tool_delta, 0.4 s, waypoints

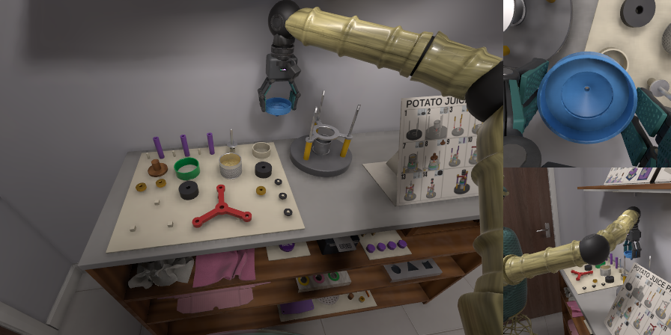R 84 335 691, -1 100 -1, -99 -1 -13, 85. Base. Head -3 41. Camera 526, 0 66 75, 100 0 0

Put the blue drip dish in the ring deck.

R508435450500500501490 B500500500
